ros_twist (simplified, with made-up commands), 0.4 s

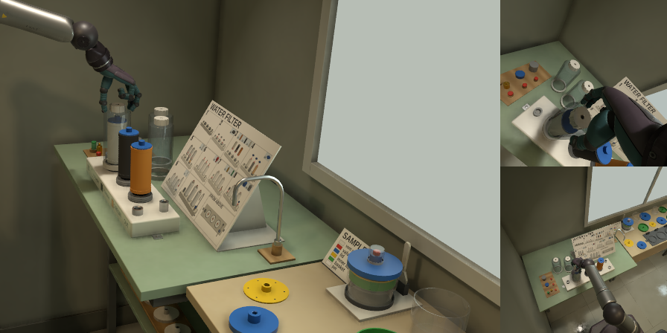R 595 118 236, -2 -1 -100, 99 17 -2, 67, tips 15 6 124, 24 88 126, 7 88 125, -10 41 64, -21 39 59. Base. Camera 90 -1597 744, 46 82 -35, 89 -46 8

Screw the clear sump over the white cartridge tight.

twist: {linear: {x: 0.000, y: 0.003, z: 0.004}, angular: {x: 0.02, y: -0.01, z: 2.05}}
gripper: {position: 0.066}
thumb: {thumb_x: 0.000, thumb_y: 0.000, thumb_z: 0.000}
index: {index_x: 0.000, index_y: 0.000, index_z: 0.000}
middle: {middle_x: 0.000, middle_y: 0.000, middle_z: 0.000}
ring: {ring_x: 0.000, ring_y: 0.000, ring_z: 0.003}
little: {little_x: 0.000, little_y: 0.000, little_z: 0.000}
cmd_vel: {linear: {x: 0.000, y: 0.000}, angular: {z: 0.000}}
